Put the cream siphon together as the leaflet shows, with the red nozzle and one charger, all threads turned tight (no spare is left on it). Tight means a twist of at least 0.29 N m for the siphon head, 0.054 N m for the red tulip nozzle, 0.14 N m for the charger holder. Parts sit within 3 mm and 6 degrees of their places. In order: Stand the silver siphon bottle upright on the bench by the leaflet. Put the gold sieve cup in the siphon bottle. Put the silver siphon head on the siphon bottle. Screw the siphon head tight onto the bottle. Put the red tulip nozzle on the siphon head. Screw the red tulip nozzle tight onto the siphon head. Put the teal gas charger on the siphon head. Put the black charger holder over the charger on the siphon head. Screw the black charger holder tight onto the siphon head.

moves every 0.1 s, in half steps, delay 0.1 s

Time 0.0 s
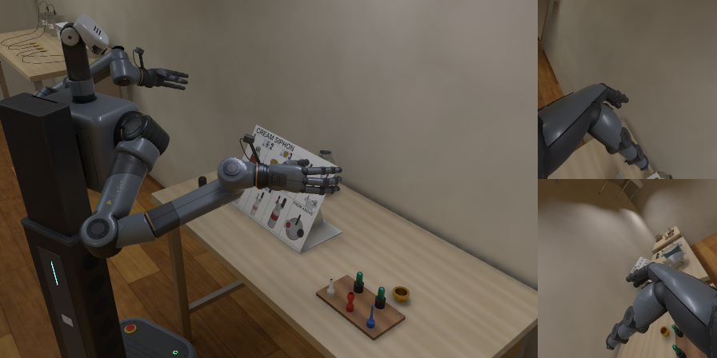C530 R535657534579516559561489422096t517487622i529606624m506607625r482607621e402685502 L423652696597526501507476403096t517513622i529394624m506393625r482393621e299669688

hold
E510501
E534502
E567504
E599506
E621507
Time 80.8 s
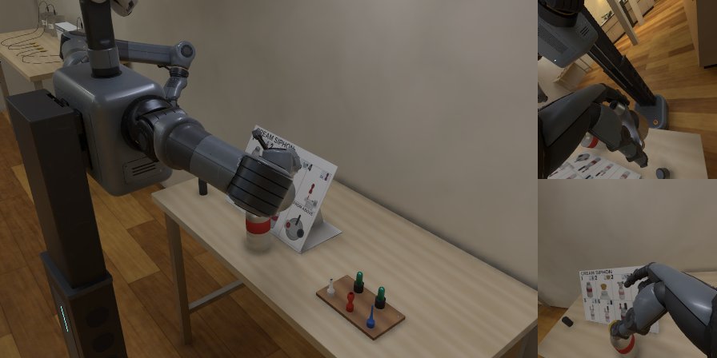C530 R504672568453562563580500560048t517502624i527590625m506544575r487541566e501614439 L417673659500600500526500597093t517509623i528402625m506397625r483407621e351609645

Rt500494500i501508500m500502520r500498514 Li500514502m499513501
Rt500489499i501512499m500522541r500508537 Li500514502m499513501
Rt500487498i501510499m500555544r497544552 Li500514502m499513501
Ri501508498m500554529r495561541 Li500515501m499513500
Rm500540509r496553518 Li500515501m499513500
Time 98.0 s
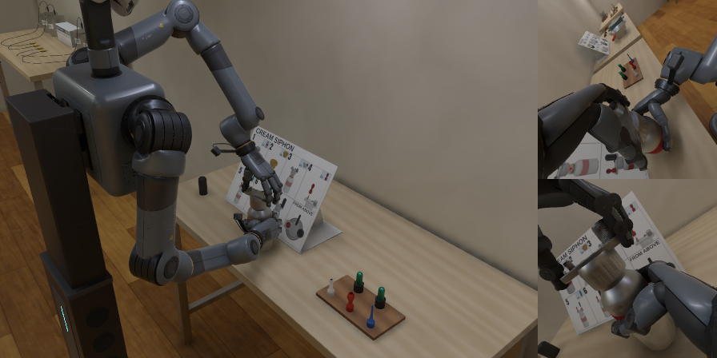C530 R491732592466529589593499536064t517505624i527585625m506586625r484590621e439683475 L494708587500600506422496562093t516512622i528405625m506400625r483407621e439581619

L500498500500500500500i503510501m496510500
Li503510501m496510500
Li503510501m496510500
Li503511501m496510500
Li503511501m496510500
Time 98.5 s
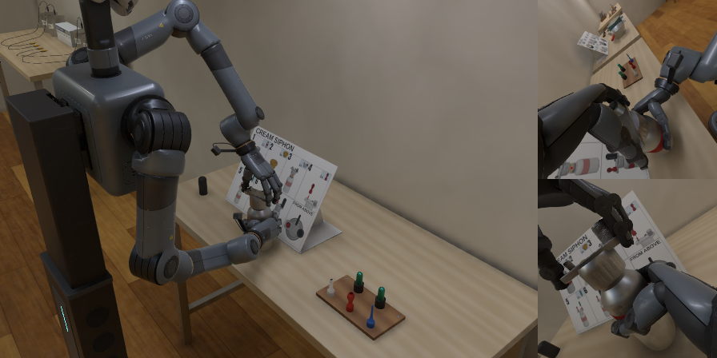C530 R491732592466529589593499536064t517505624i527585625m506586625r484590621e439683475 L493707588499600507422495562093t517511622i528405625m506399625r483407621e440581618

Li503511501m496510500
Li503511501m496510500
Li503511501m496510500
L500498500500500500500i503511501m496510500
L500498500i503511501m496510500
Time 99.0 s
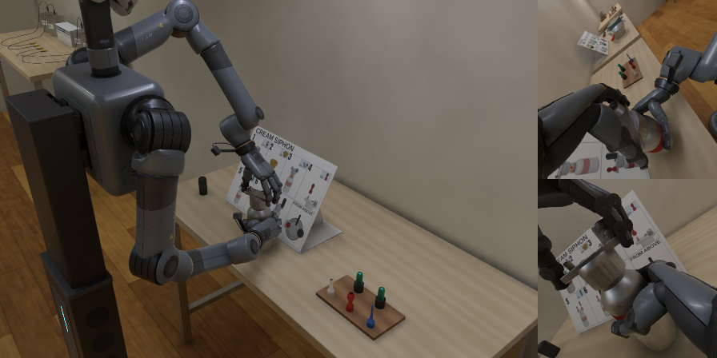C530 R491732593466529589593499536064t517505624i527585625m506586625r484590621e440683475 L493708588499600507422496562093t517511622i528405625m506399625r483407621e440581618

Li503511501m496511500
Li503511501m496511500
Rt503528498i500484499m499492498r500492500 L500500497t501480504i501510501m498510500
L499500494498498499500t500491503i502505501m498504501
L501500493497498497500t500501500i500499500m500499500
Ri500485500m499492499r500492500 L501500493r500499500
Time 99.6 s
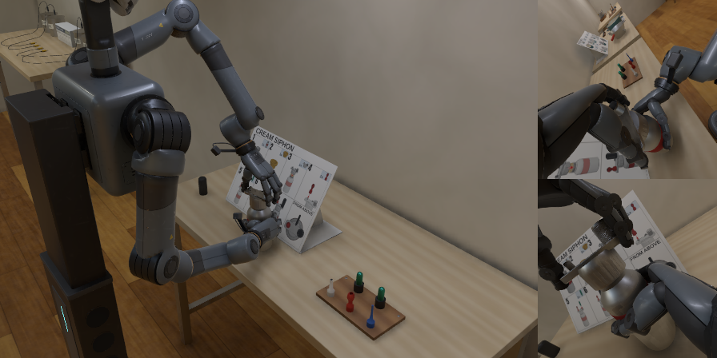C530 R491732593466529589593499536063t517505623i527584624m506586624r484590621e440683475 L493708588499600507422495562093t517511622i528404624m506399625r483407621e440581618

Ri500485500m499492499r500493500 L499500494498498499500t501500500i500498500m500498500r500498500
Ri500485500m499492499r500493500 Lt501500500i500497500m500497500r500497500
Ri500484499r500493500 Lt501501499i500495500m500496500r500495500
Ri500484499r500493500 L501500498500492500500t501508496i501487496m500491497r499487498
Ri500484499r500493500 L500500500500480500500t501512493i501486494m500490495r498482496
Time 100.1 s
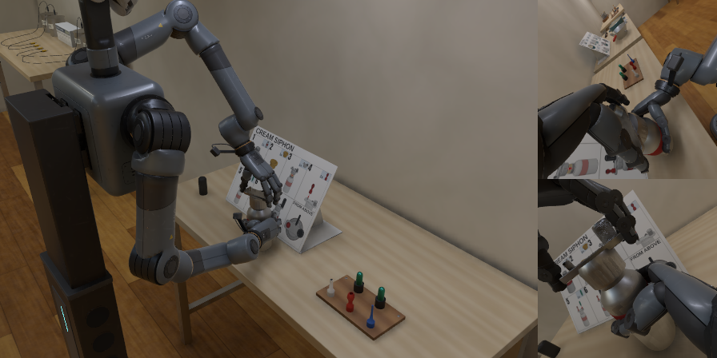C530 R491732593466529589593499536064t517505623i527585625m506586624r484590621e440683475 L493708587500600505421497561096t517515621i528400625m506395625r483404621e439582620

Ri500485500m499492499r500493500 L500502500500454500500t500508495i501489495r499485496
Ri500485500m499492499r500493500 L500502500499422502500t500500499e446568585
Ri500485500m499492499r500493500 L498500506499402502500t499499500e450586576
Rt502527498i500484499r500493500 L499498507500396500500r500499499
Ri500484499r500493500 L503498503501396498500
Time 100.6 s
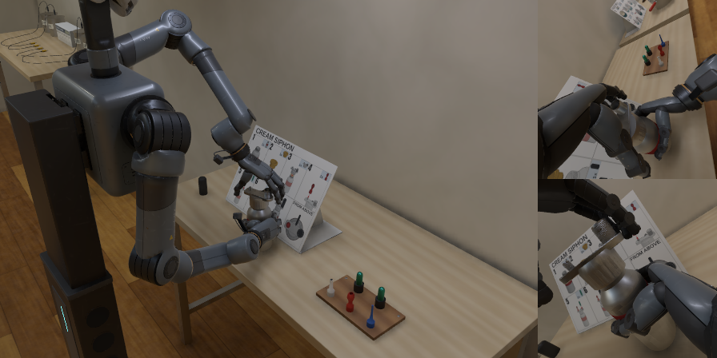C530 R491732593466529589593499536064t517505623i527585625m506586624r484590621e439683475 L493708586497600504401497513096t517521617i530386619m506386620r481386617e430594634

Ri500484499m499492498r500493500 L503500497501394498500
Ri500485500m499492499r500493500 L503500497503396500500
Ri500485500m499492499r500493500 L501500498502396501500
Ri500485500m499492499r500493500 L502502501500398500500
Ri500484500m499492499r500493500 L502502501501396498500
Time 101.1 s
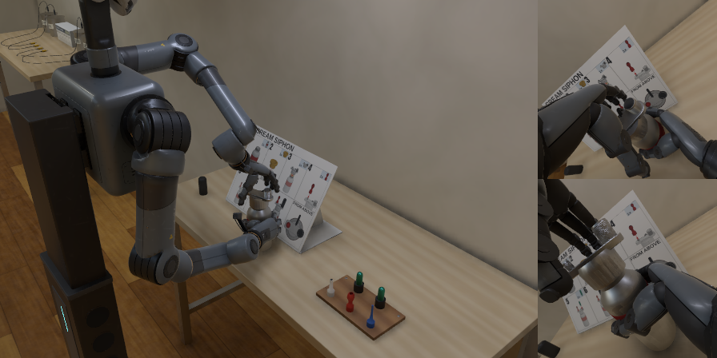C530 R491732593466529589593499536063t517505623i527585625m506586624r484590621e439683476 L493707586496600500433498426096t517520618i530386619m506385620r481386617e436610630

Ri500484499r500493500 L501502498503396500500
Ri500484499m499492498r500493500 L501500498502396501500
Ri500484499m499492498r500493500 L500500500502398501500
Ri500485500m499492499r500493500 L500502500502400501500
Rt502528499i500486500m499492499r500493500 L500502500502400501500e516522464
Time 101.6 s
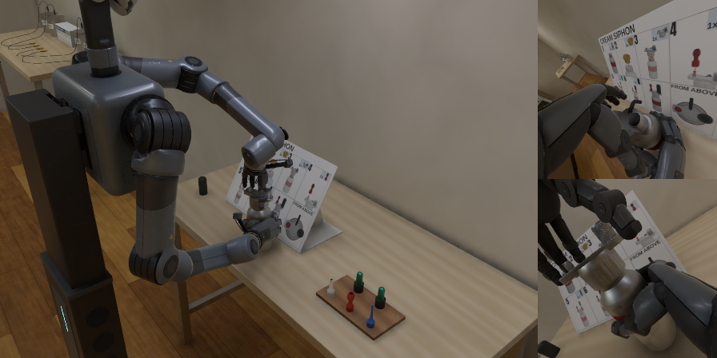C530 R491732593466529589593499536063t517505623i527584625m506585624r484589621e439683476 L494707586498600498524498403096t517520618i530386619m506385620r481386617e443624619

Ri500486500m499492499r500493500 L500502503502398501500e513506472
Ri500484499r500493500 L502498501503398500500
Ri500484499r500493500 L502500501501398498500e502516491
Ri500485499r500493500 L500500503500398500500
Ri500486500m499492499r500493499 L500498503500398500500
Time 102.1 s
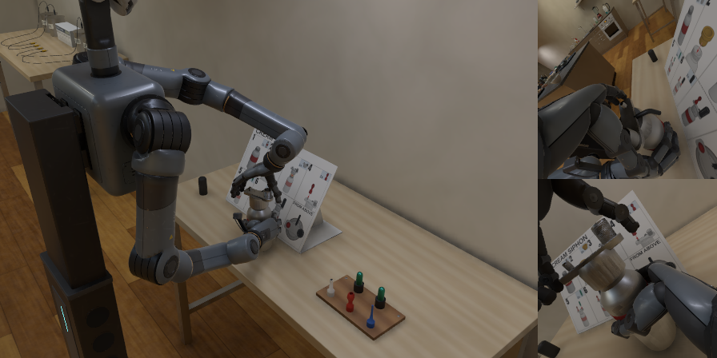C530 R491732592466529589593499536064t516505623i527584625m506585624r484589621e439683475 L494708586500600498593499464096t517520618i530386619m506385620r481386617e445629612

Ri500486500m499492499r500493499 L499500504502398501500
Ri500486500m499492499r500493500 L499500504502396501500
Ri500485499m499492498r500492500 L499500502500396500500
Ri500484499m499492498r500492500 L499500502500398500500
Ri500485499m499492498r500492500 L497500503502398501500
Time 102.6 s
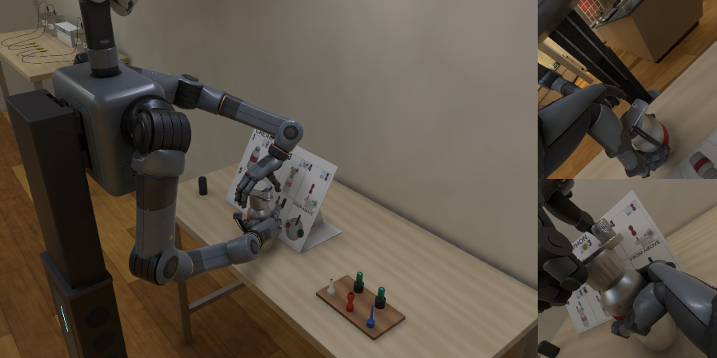C530 R491732592466529589593500536064t516505623i527585625m506586624r484590621e439683475 L494708586501600500583499556096t517520618i530386619m506385620r481386617e437636621

Ri500486500m499492499r500492500 L499500502500396500500
Ri501486500m499492499r500492500 L499498502500398500500e411530554
Ri501486500m499492499r499492500 L499498502500398500500
Ri500485500m499492499r499492500 L499500502500396500500
Ri500485500m499492499r499493500 L498500499501396498500
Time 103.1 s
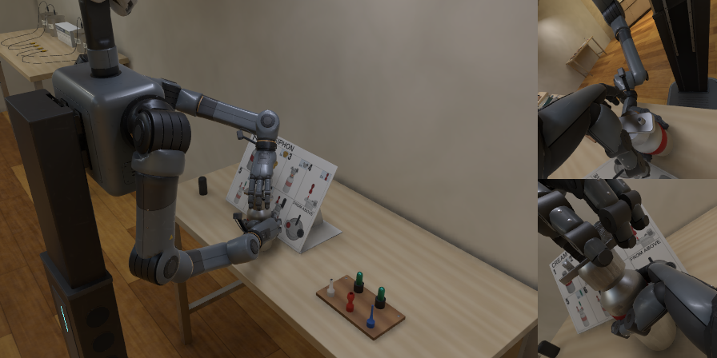C530 R491732593466529589593499536064t516505623i527585625m506586624r484590621e440683475 L494708587500600501502499600096t517520618i530386619m506385620r481386617e417643635

Ri500484499m499492498r499493500 L500498497501402498500
Ri500484499m499492498r499493500 L500498497500406497500
Ri500484499m499492498r499492500 L500500497497428497500e462494515
Ri501486500m499492499r499492500 L500498497497462497500
Ri501486500m499492499r499493500
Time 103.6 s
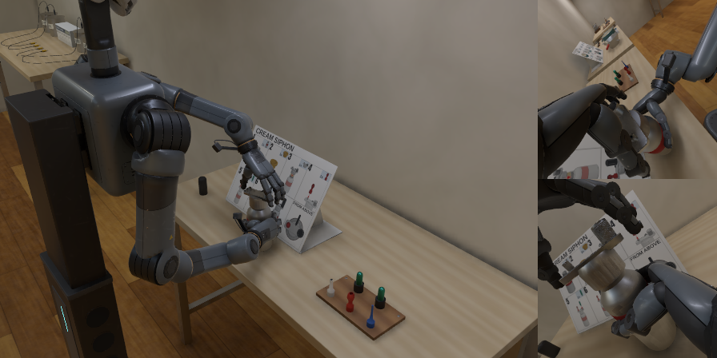C530 R491732593466529589593499536064t516505623i527584625m506586624r484590621e440683475 L494707586500600501426500567096t517520618i530386619m506385620r481386617e401641643

Ri501486500m499492499r499493500
Ri501485500m499492499r499493500
Ri501485500m499492499r499493500 L500500500500498500500
Ri501484499m499492498r499493500 L498500499500490500500
Ri501484499m499492498r499493500 L498500499500488500500
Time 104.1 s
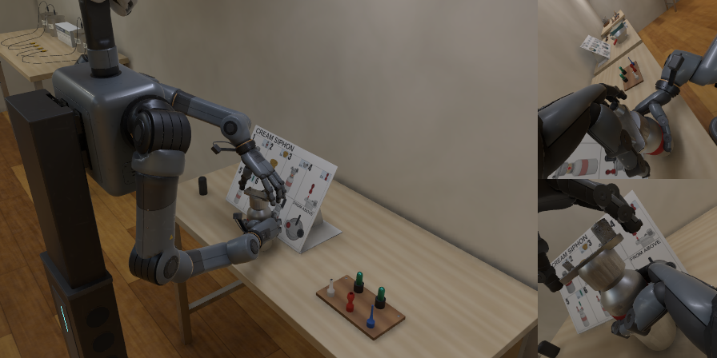C530 R491732593466529589593500536064t516505623i527585625m506586624r484590621e439683475 L494707586500600500422500563096t517520618i530386619m506385620r481386617e400641643

Ri501484499m499492498r499492500
Ri501485500m499492499r499492500
Ri501486500m499492499r499493500
Ri501486500m499492499r499493500
Ri501485500m499492499r499493500 Lt500496503i499505503m500504503r500504503
Ri501484500m499492499r499493500 L499500502502500501500t500490505i499510505m500510504r501510504
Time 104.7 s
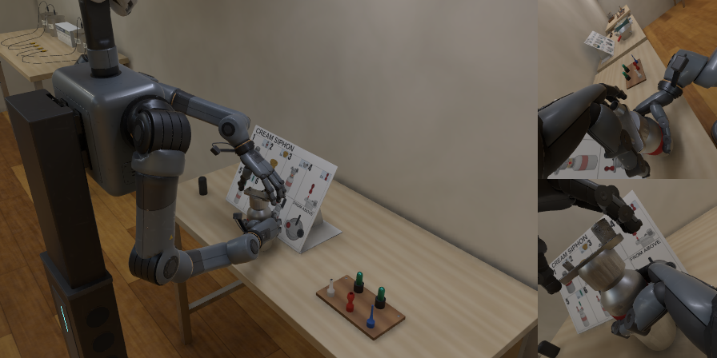C530 R491732593466529589593499536064t516505623i527585625m506586624r484590621e439683475 L494707586501600500419500558096t517520618i530386619m506385620r481386617e399641643

Ri501484500m499492499r499493500 Lt500488505i499512505m500512504r501512504
Ri501484499m499492498r499493500 L500500500t500486503i499512503m500512502r501511502
Ri501484499m499492499r499493500 L500500500500502500500t500493502m500510501r501510501
Ri501484499m499492498r499493500 Lt500504498i499507500m500501500r500505500
Ri501485500m499492499r499493500 Lt500501500i500503501m500502501r500505500
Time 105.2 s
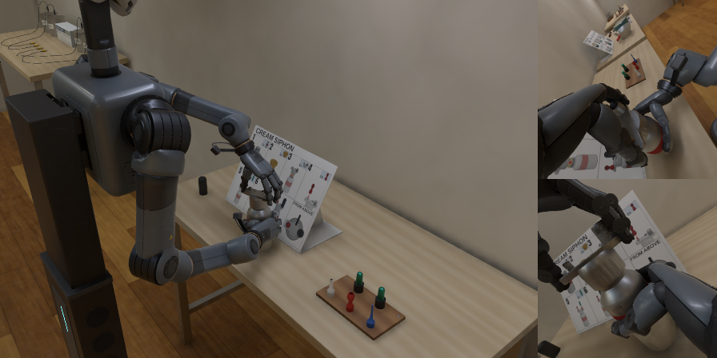C530 R491732593466529589593500536064t516505623i527584625m506586624r484590621e440683475 L493707586500600501419500559095t517510622i528401624m506397624r483402621e399641644

Ri501485500m499492499r499493500 L501500498500502500500t500489503i500507502m500504501
Ri501485500m499492499r499493500 L500500500500510500500t500476504i499511502m500507501
Ri501484499m499492498r499493500 L500500500500522500500t500473504i499513502m500508501
Ri501484499m499492498r499493500 L500502500500542500500t500473504i499515501m500513500r500501500
Ri501484499m499492498r499493500 L500502500500568500500t500472504i499518501m500514500r500505500
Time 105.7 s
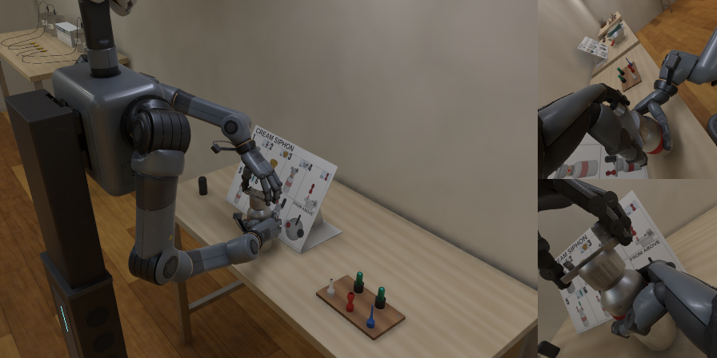C530 R491732592466529589593500536064t516505623i527585625m506586624r484590621e439683475 L493707586500600501427499568092t517508623i528403625m506397625r483405621e400641643

Ri501485500m499492499r499493500 L502502501499590502500
Ri501486500m499492499r499493500 L503502500499598502500i499516500
Ri501485500m499492499r499493500 L503502500498602499500
Ri501484500m499492499r499493500 L501502498498604499500
Ri501484499m499492499r499493500 L503502497497606500500
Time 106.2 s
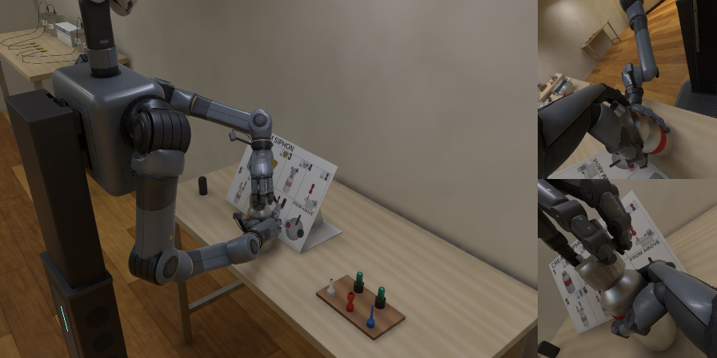C530 R491732592466529589593500536064t517505623i527585625m506586624r484590621e439683475 L493707587500600501501499600092t516510623i528405625m506399625r484410621e414643637

Ri501484499m499492499r499493500 L501502496499606502500
Ri501484500m499492499r499493500 L501502496499604502500
Ri501486500m499492499r499493500 L501504496499604502500
Ri501485500m499492499r499493500 L499504494499604502500
Ri501484499m499492498r499493499 L499504494499606502500
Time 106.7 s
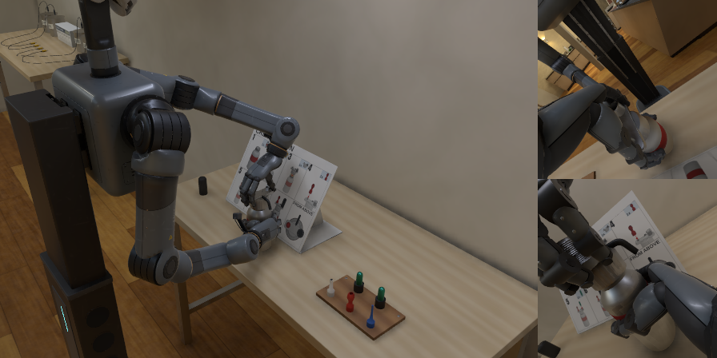C530 R491732592466529589593500536064t517505623i527585625m506585624r484589621e439683475 L494707587501600501583499556092t517511622i528405625m506399625r484410621e435637622

Ri501484499m499492498r499493499 L501504493499606502500
Ri501485500m499492499r499493500 L501504493499604502500
Ri501486500m499492499r499492500 L499504494500604503500
Ri501486500m499492499r499492500 L498504493502604501500
Ri501485500m499492499r499493500 L498504493500604500500
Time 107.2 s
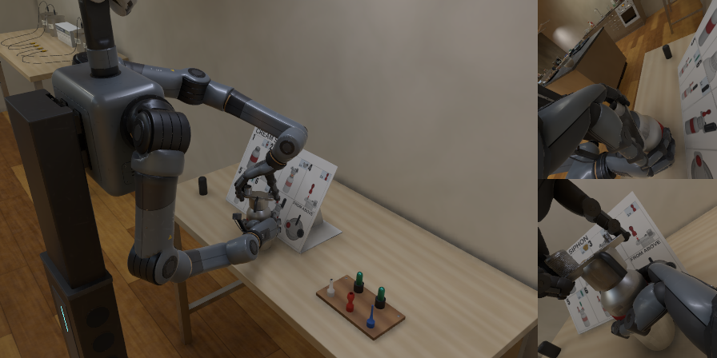C530 R491732592466528590593499536064t516505623i527585625m506585624r484590621e439683475 L494707587501600501594500465092t518511623i528405624m506399624r484410621e445629612

Ri501485500m499492499r499493500 L498504493500606500500
Ri501485500m499492499r499493500 L497504495500604500500
Ri501485499m499492498r499493500 L497504495500606500500
Ri501485499m499492498r499493500 L498504496502606501500e491454526
Ri501485499m499492498r499493500 L497504495502606501500
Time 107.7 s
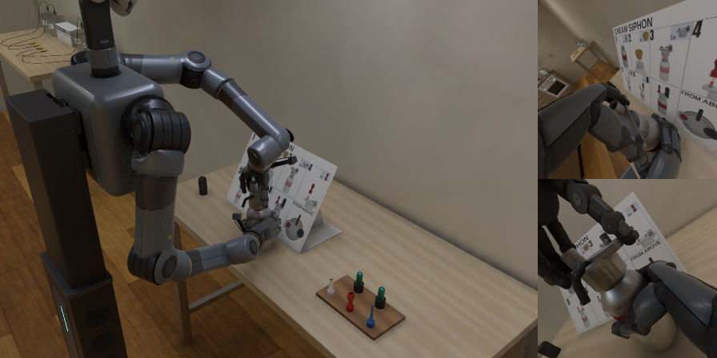C530 R491732593466528590593499536064t516505623i527584625m506586624r484590621e439683476 L494707587501600500524500403092t518509623i528404624m506398624r484410621e447617615

Ri501486500m499492499r499493500 L497504495500604500500
Ri501486500m499492499r499493500 L497504495500604500500
Rt504528499i501486500m499492499r499493500 L498502496500604500500
Ri501485500m499492499r499493500 L498502496500604500500
Ri501485500m499492499r499493500 L498502496500606497500
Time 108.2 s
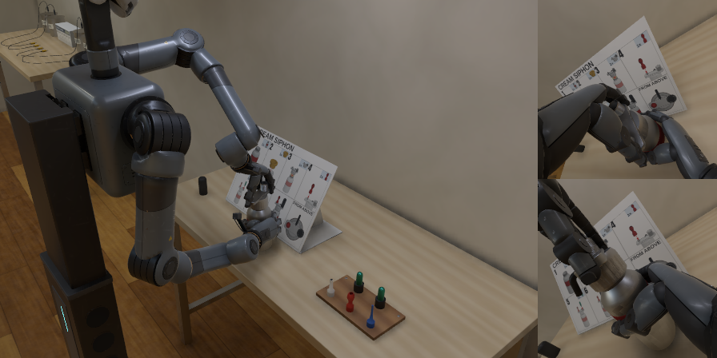C530 R491732593466529590593499536064t516505623i527585625m506586624r484590621e439684475 L494708587500600500435500424092t516509623i528404624m506397624r484410621e442603624

Ri501485500m499492499r499493499 L498502496500606497500
Ri501484499m499492498r499493499 L498502496501604498500
Ri501484499m499492498r499493500 L500502497500604497500e483452504
Ri501484499m499492498r499492500 L500502497498600499500e494460495
Ri501485500m499491499r499492500 L501502496498586499500t504472504i500514501m499516500
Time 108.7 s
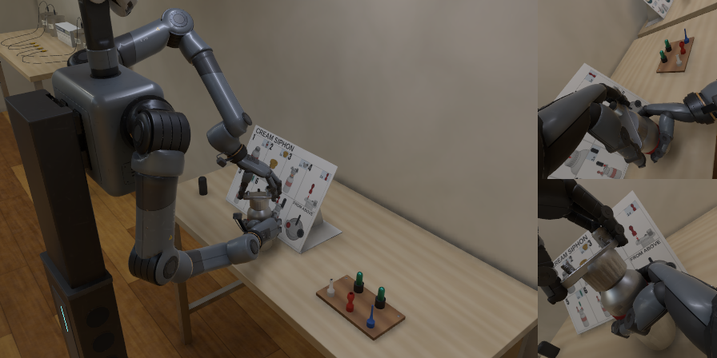C530 R491732593466529589593499536064t516505624i527585624m506586624r484590620e439683475 L493708587499600500400499509091t514509623i528406624m506397624r484410621e434590629

Ri501485500m499491499r499492500 L501502496500572497500
Ri501485500m499492499r499492500 L502502494500560497500
Ri501484499m499492499r499492500 L502502494497550497500
Ri501484499m499492499r499492500 L502502494497540497500t504471504i500512501m499514500
Ri501484500m499491499r499492500 L501502496498534499500
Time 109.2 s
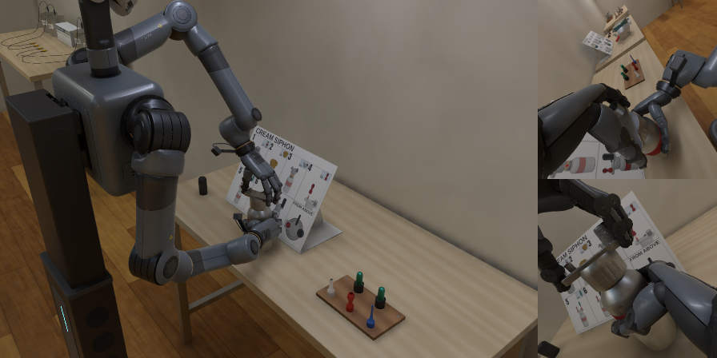C530 R491732592466529589593499536064t517505624i527585624m506586624r484590620e440683475 L493708587499600501422499562091t516510623i528408625m506398624r484410621e438583622

Ri501485500m499491499r499492500 L502502494498532499500e511502486
Ri501485500m499492499r499492500 L501502493497530497500
Ri501484500m499492499r499492500 L501502493497528497500e510504488
Ri501484500m499492499r499492500 L501504493498526499500t498471504i500509500m499513500
Ri501484500m499492499r499492500 L502504494498522499500i501502500m499514501
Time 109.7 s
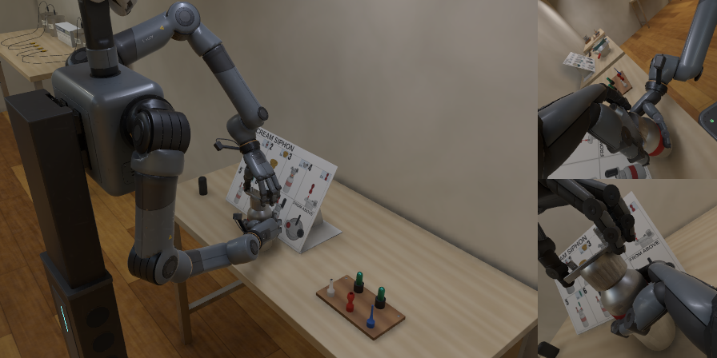C530 R491732592466529590594499535064t518505624i527585625m506586624r484590621e439683475 L493708587500600501441499580086t520509623i527415626m506398624r484410621e441583618

Rt501527498i501483499m499492499r499493500 L502504494498520499500t495472503i501499500m499515500
Ri501483499m499492499r499493500 L504506495497514500500
Ri501484499m499492499r499493500 L504506495497510500500i501499500m499515500
Ri501485500m499492499r499492500 L504506495496508499500i501500500m499516500
Ri501485500m499491499r499492500 L504506495497508497500i502500500m499516500
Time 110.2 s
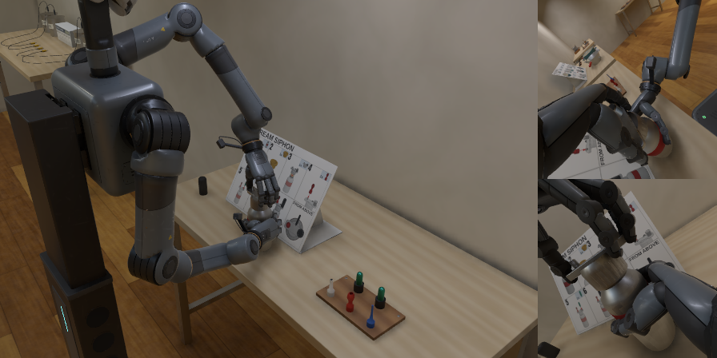C530 R491732592466529590594500535063t518506623i527585624m506586624r484590621e439683475 L493707587499600502451498587086t518508623i527415626m506397624r484410621e443583616

Ri501485500m499491499r499492500 L504506495498506499500t497473503i502500500m499516500
Rt500526499i501484500m499492499r499493500 L504506495497508500500i502500500m499516500
Ri501484500m499492499r499493500 L504506495497512500500i502500500m499516500
Ri501484500m499492499r499493500 L504506495498514499500i502500500m499516500
Ri501484500m499492499r499493500 L504506495497514497500t497473503i502500500m499516500
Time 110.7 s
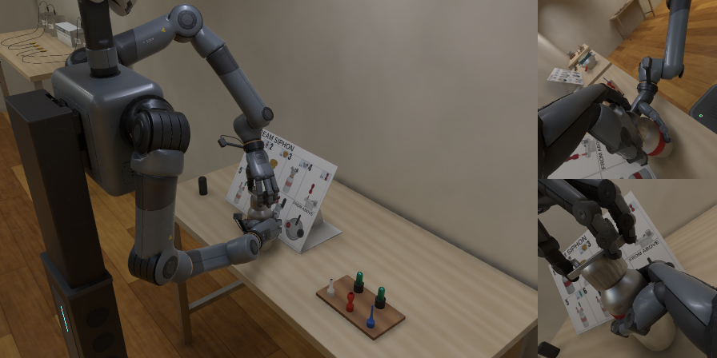C530 R491732592466529590594500535064t518505624i527585625m506586624r484590621e439683475 L493708587499600502458498591086t518508623i527415625m506397624r484410621e443584615

Ri501484500m499492499r499493500 L504506495496512499500t496473503i502500500m499516500
Ri501484499m499492498r499493500 Li502500500m499516500
Rt499527498i501483499m499492498r499493500 L505506494497504500500i502500500m499516500
Ri501484500m499492499r499493500 Li502500500m499516500
Ri501485500m499492499r499493500 Li502499500m499516500
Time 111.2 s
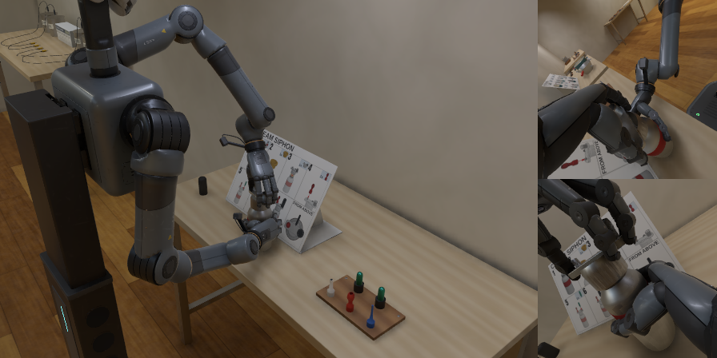C530 R491732592466529590594500535063t517506623i527585624m506586624r484590621e439683475 L493707587500600502463498593086t518508623i527415625m506397624r484410621e444585615

Ri501485500m499492499r499493500 L504506495t495473503i502499500m499516500
Ri501484499m499492499r499493500 L504506495497508500500i502500500m499516500e507510495
Ri501484499m499492499r499493500 L504506495497512500500i503500500m499516500
Ri501484500m499492499r499493500 Li503500500m499516500
Ri501485500m499491499r499493500 Li503500500m499516500
Ri501485500m499491499r499493500 Lt495473503i503500500m499516500
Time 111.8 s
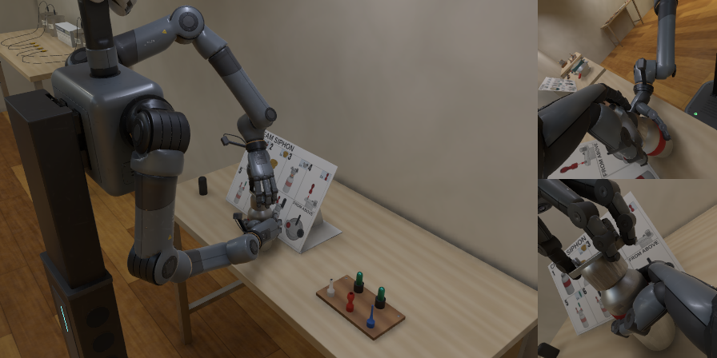C530 R491732592467529590594500535063t517506623i527585624m506586624r484590621e439683475 L493707587499600502467498594086t517508623i527415625m506397624r484410621e444585613

Ri501484500m499492499r499493500 Li503500500m499516500
Ri501484500m499492499r499493500 L502506494496506499500i503500500m499516500
Ri501484500m499492499r499493500 L502506494496512499500t494473503i503500500m499516500
Ri501484500m499492499r499493500 L505506494497514500500i503500500m499516500
Ri501484500m499492499r499493500 L505506494497512500500i503500500m499516500
Ri501484499m499492499r499493500 Li503500500m499516501
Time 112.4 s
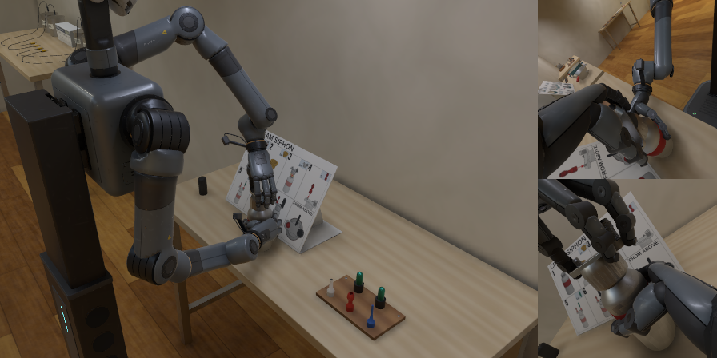C530 R491732592467529590594500535063t517506623i527585625m506586624r484590621e439683475 L493707587500600502471498596086t517509623i527415625m506398624r484410621e445585613

Ri501484499m499492499r499493500 Li503500500m499516501
Ri501484500m499492499r499493500 Li503500500m499516501
Rt499527498i501485500m499492499r499493500 L502502501500500500500i503500500m499516500
Ri501485500m499492499r499493500 Lt493473503i503500500m499516500
Ri501484500m499492499r499493500 L504502498i503500500m499517500
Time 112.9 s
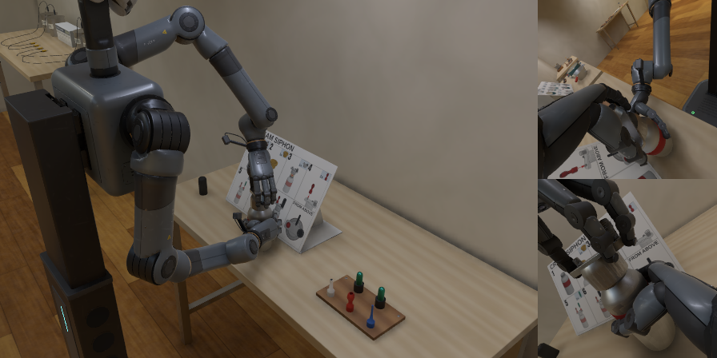C530 R491732592467529590594500534063t517506623i527585624m506586624r484590621e439683475 L493707588500600503471497596086t517508623i527414625m506397624r483409621e445585613

Ri501484500m499492499r499493500 Li504501501m499518501
Ri501484500m499492499r499493500 Lt495474503i504501501m499518501
Ri501484500m499492499r499493500 L500500500500500500500i504501500m499518500
Ri501484500m499492499r499493500 Li504501500m499518501
Rt498527498i501484500m499492499r499493500 Lt495474503i504501500m499519501
Ri501484500m499492499r499493500 Li504501500m499519500
Ri501484499m499492499r499493500 Lt496475503i503501500m499518501
